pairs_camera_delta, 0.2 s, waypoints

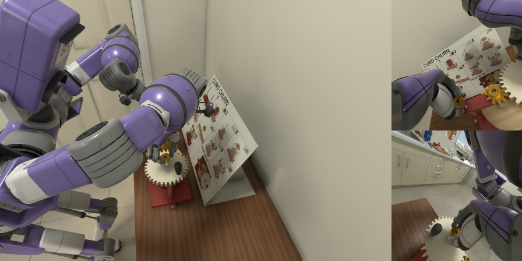R -88 76 672, -1 74 67, -80 40 -46, 19, tips 15 28 124, 24 62 126, 7 63 126, -10 42 56. L -125 -32 808, 0 74 68, -91 28 -31, 20, tips 15 -28 124, 23 -63 126, 6 -62 125, -10 -42 56. Base. Camera 740, 0 -74 -68

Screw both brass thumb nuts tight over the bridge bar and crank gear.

R: position x=+2 y=+0 z=+1 rotation rx=+0.6 ry=-0.5 rz=-0.9 grip=-15 thumb thumb_x=+1 thumb_y=+19 thumb_z=-6 index index_x=-2 index_y=-10 index_z=-3 middle middle_x=-1 middle_y=-11 middle_z=-4 ring ring_x=+0 ring_y=+0 ring_z=+0 | L: position x=+0 y=+0 z=+0 rotation rx=+0.0 ry=+0.1 rz=+0.2 grip=-15 thumb thumb_x=+2 thumb_y=-20 thumb_z=-6 index index_x=-2 index_y=+12 index_z=-4 middle middle_x=+0 middle_y=+10 middle_z=-4 ring ring_x=+0 ring_y=+1 ring_z=+1 | base forward=+0 left=+0 turn_left=+0.0
